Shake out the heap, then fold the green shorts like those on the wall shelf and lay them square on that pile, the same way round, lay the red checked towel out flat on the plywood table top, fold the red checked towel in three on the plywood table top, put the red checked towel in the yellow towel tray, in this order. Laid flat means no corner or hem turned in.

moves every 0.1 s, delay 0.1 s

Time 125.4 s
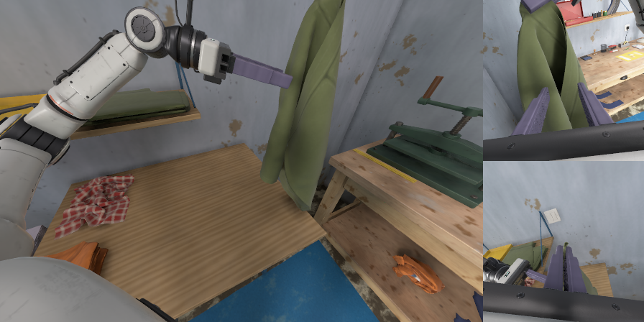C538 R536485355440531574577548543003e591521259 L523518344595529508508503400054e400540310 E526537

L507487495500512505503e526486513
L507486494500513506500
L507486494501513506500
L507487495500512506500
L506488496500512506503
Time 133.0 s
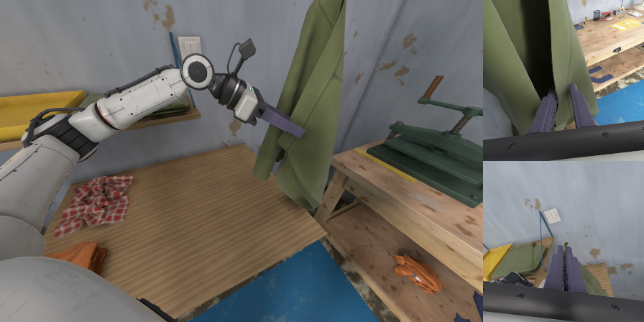C538 R536484355440531574577548543003e590521259 L536549341587549504505500400016e410542316 E526537

L498510500500500501510
L498508500
hold
hold
hold
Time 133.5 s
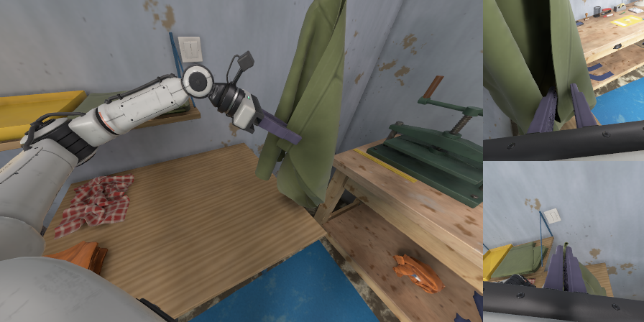C538 R536484355440531574577548543003e590521259 L535553341586550504505500400026e409544315 E526537

hold
hold
L500500499
hold
L500500500
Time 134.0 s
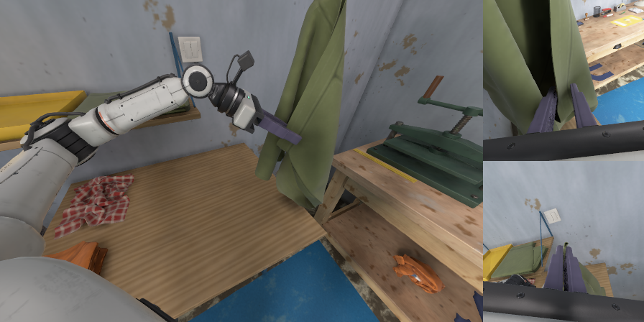C538 R536484355440531574577548543003e590521259 L535553341586550504505500400026e409544315 E526537

hold
hold
hold
hold
hold
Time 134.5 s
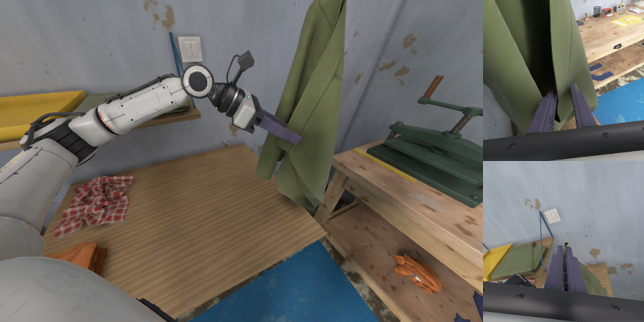C538 R536484355440531574577548543003e590521259 L535553341586550504505500400026e409544315 E526537

hold
hold
hold
hold
hold
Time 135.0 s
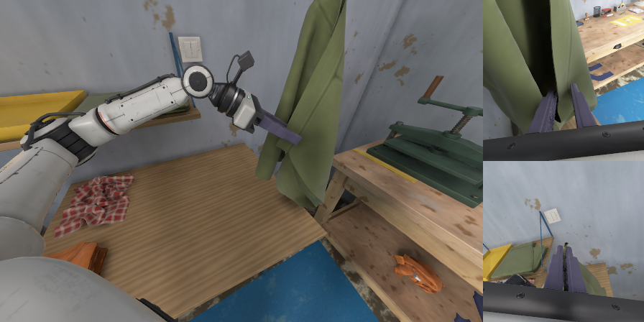C538 R536484355440531574577548543003e590521259 L535553341586550504505500400026e409544315 E526537

hold
hold
hold
hold
hold
hold
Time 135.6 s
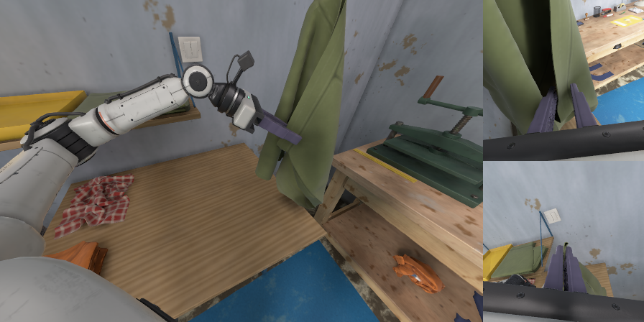C538 R536484355440531574577548543003e590521259 L535553341586550504505500400026e409544315 E526537

hold
hold
hold
hold
L498503500500500500497
L497506501
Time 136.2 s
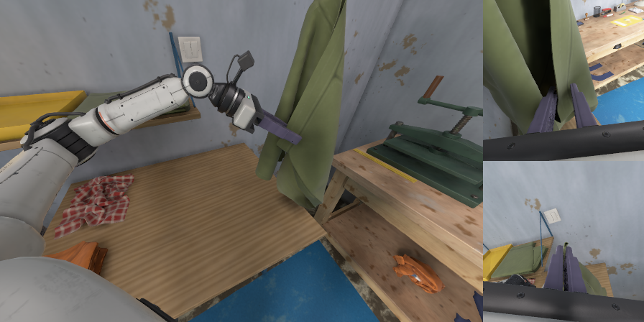C538 R536484355440531574577548543003e590521259 L535554341586550504505500400026e409544315 E526537

L497507501
L496507501500500500505
L496508500
L497507500
L498504501
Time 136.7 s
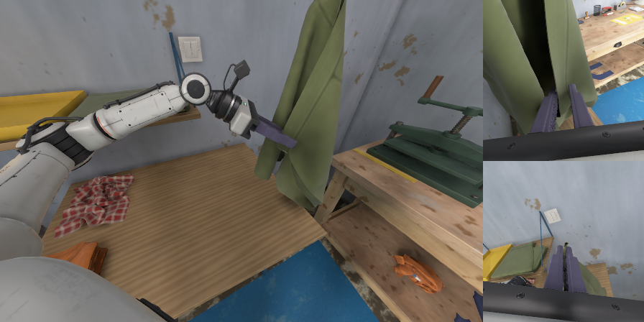C538 R536484355440531574577548543003e590521259 L533557341586550504505500400021e407546314 E526537

hold
L500500500
hold
hold
hold
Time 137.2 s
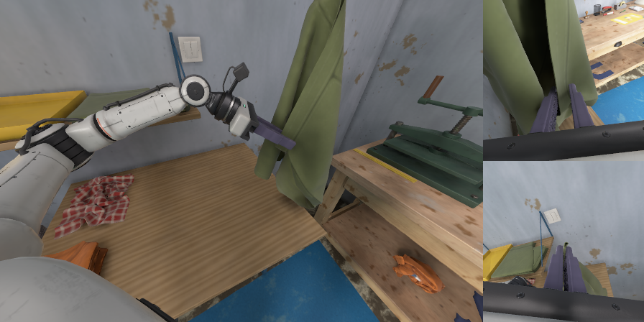C538 R536484355440531574577548543003e590521259 L533558341586550504505500400021e407546314 E526537

hold
L500500500500500500490
hold
hold
hold
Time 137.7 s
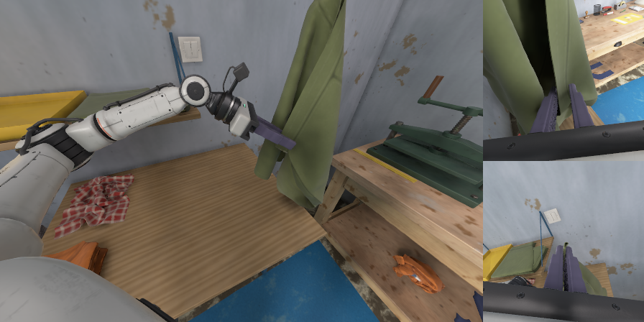C538 R536484355440531574577548543003e590521259 L533558341586550504505500400021e407546314 E526537

hold
L500500499500500500497
Le500496500
L500500500500500500504
hold
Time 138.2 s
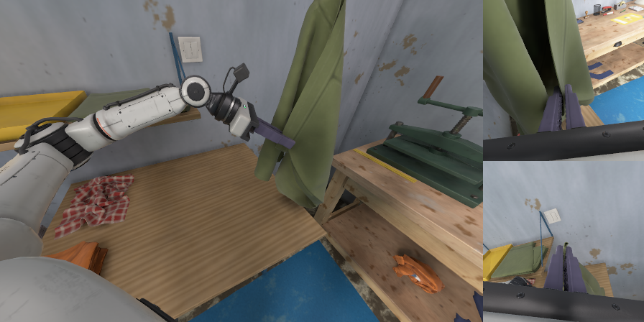C538 R536485355440531574577548543003e590521259 L533559341586550504505500400007e407546314 E526537

hold
L500500500500500500494
L500500500500500500494
L500500500500500500494
hold
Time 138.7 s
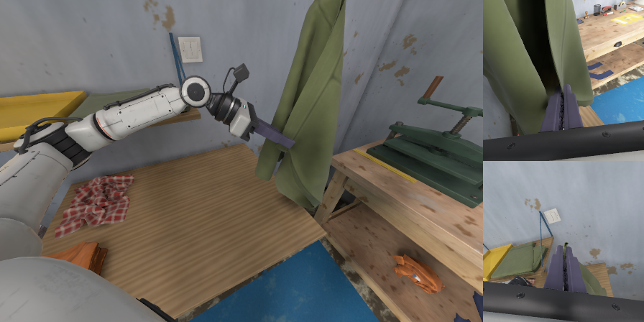C538 R536485355440531574577548543003e591521259 L533559341587550504505500400003e407546314 E526537

hold
hold
hold
hold
hold
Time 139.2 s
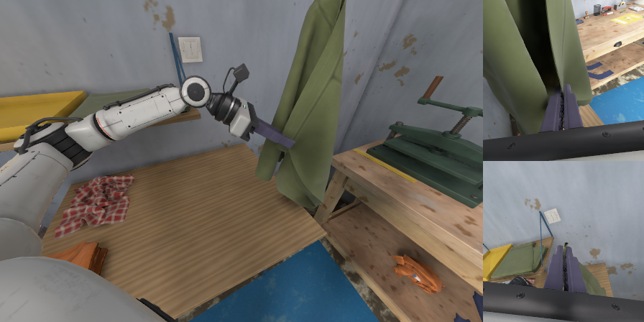C538 R536485355440531574577548543003e591521259 L533559341587550504505500400003e407546314 E526537

hold
hold
hold
hold
hold
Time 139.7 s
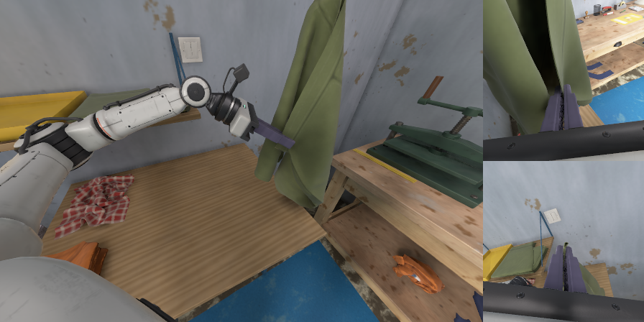C538 R536485355440531574577548543003e591521259 L533559341587550504505500400003e407546314 E526537

hold
hold
hold
hold
hold
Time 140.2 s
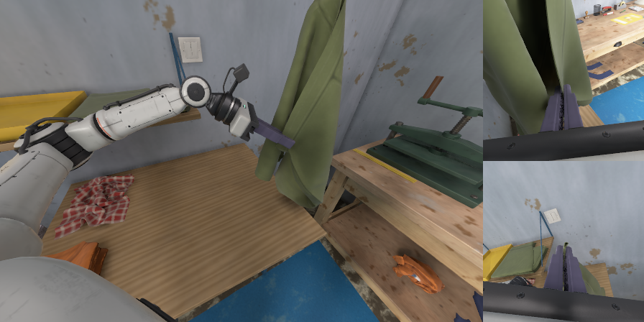C538 R536485355440531574577548543003e591521259 L533559341587550504505500400003e407546314 E526537

hold
hold
hold
hold
hold
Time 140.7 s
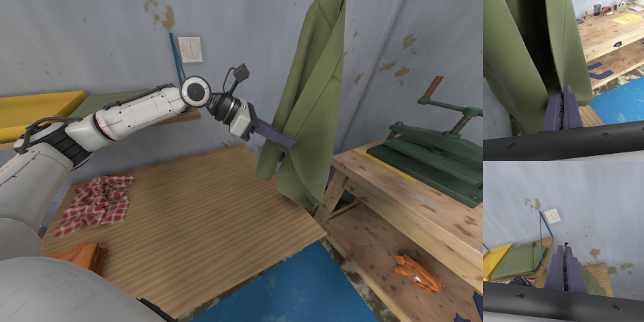C538 R536485355440531574577548543003e591521259 L533559341587550504505500400003e407546314 E526537

hold
hold
hold
hold
hold
hold
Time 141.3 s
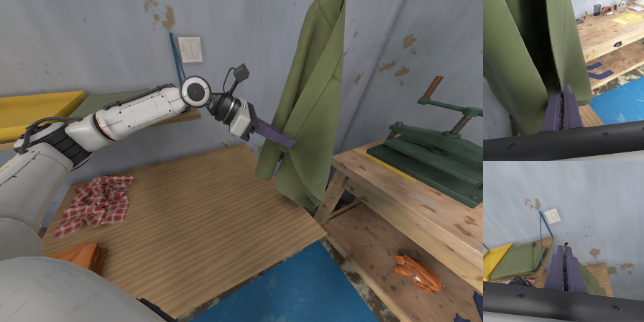C538 R536485355440531574577548543003e591521259 L533559341587550504505500400003e407546314 E526537

hold
hold
hold
hold
hold
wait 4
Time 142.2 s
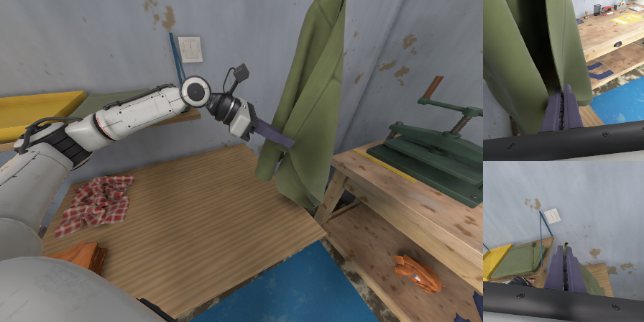C538 R536485355440531574577548543003e591521259 L533559341587550504505500400003e407546314 E526537

hold
hold
hold
hold
hold
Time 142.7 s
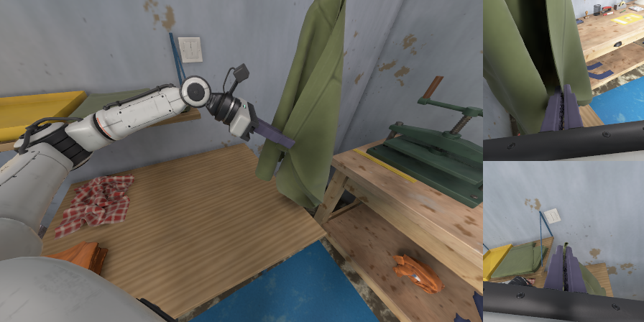C538 R536485355440531574577548543003e591521259 L533559341587550504505500400003e407546314 E526537

hold
hold
hold
hold
hold
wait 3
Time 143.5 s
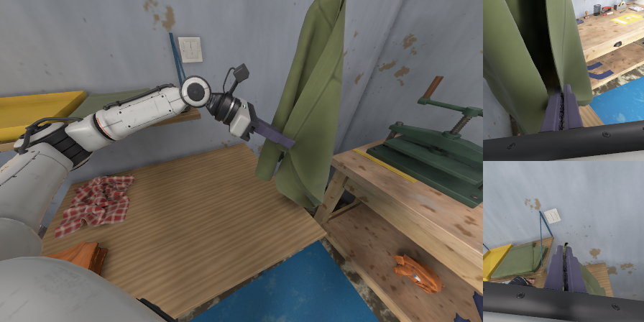C538 R536485355440531574577548543003e591521259 L533559341587550504505500400003e407546314 E526537

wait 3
R501500499499501501500 L497498499501500501500
R501500499498502502500 L493495498502500501500
R502500499496504504500e499502501 L490492498504500501500
R502501499495506506500 L488491498506500501500
R503502498494508508500 L485489498507500502500
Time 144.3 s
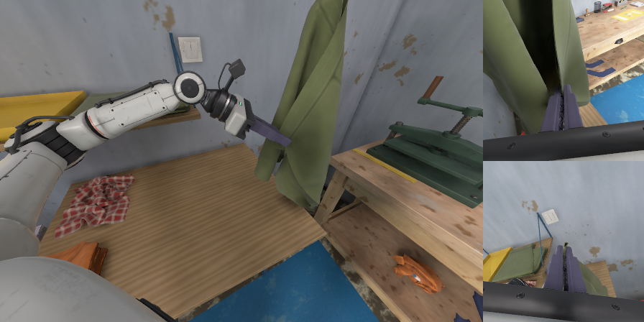C538 R537485355442531575576553537003e591522259 L530556341586551507505504400003e405544313 E526537

R504502498493509509500 L483487498507500502500
R505502498492509509500 L482486497508501502500
R504502498492509509500 L482487497508501502500
R504502498492509509500 L481487497508500502500
R504502498492510509500 L481486498508500502500
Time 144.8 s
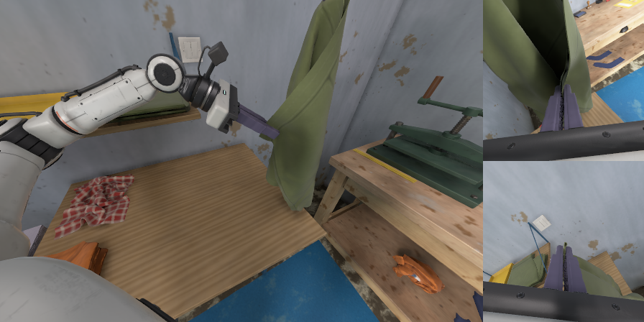C538 R539486354450533580571569516003e593522258 L520549339584553514504519402003e398541308 E526537

R504502497492510508500 L482486497508500502500
R504502497492509508500 L482486497508501502500
R505502497492509509500 L482486499507500502500
R505502498492510509500 L483485501508500502500
R504503498493510509500 L484484504509501503500
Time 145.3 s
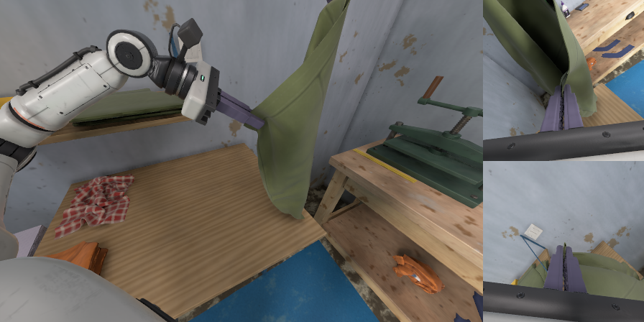C538 R542488353459539583560580492003e593521257 L510542338582553522503533406003e391539303 E526537

R503504497494510509500 L486483508510501504500
R505504497495511508500 L489483514512500505500
R505504497495511508500 L490482518513500507500
R504503497495511508500 L491480520513500507500
R504503497495511508500 L491480522513500507500e508490506
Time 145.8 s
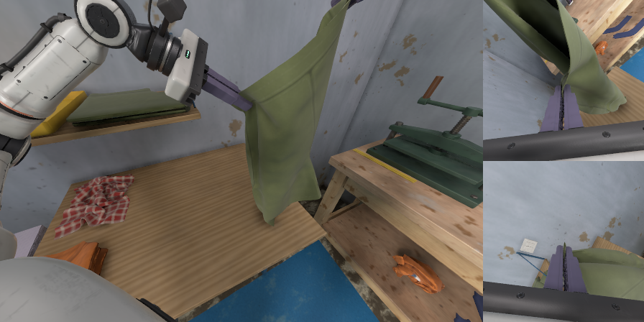C538 R544490352470542585543586473003e594519256 L503532345576556533498553415003e391536303 E526537

R503504496495511508500 L492480523514500507500e507490505
R504504496495511508500 L492479523514500507500
R504504496495511508500 L492480523513500507500
R504504496495511509500 L492479523513500506500
R504505496495511508500 L491479522514500506500
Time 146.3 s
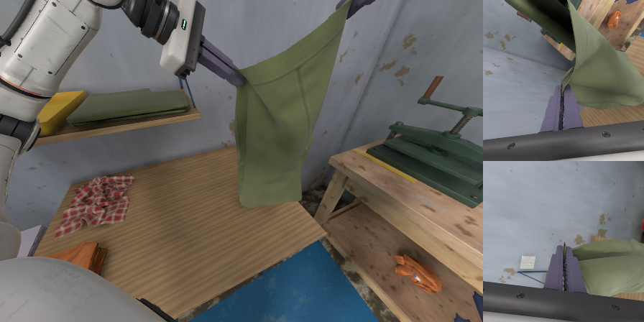C538 R546492350481547586522588457003e593518256 L498521358569556546488571431003e396531306 E526537

R504505496495512508500 L492479522514500507500
R504504496496512508500e494498503 L493480523514499507500
R504504496496511508500 L496482523514499507500
R504505497496511508500 L500484523513500507500
R505504497498513508500 L504487523511499508500
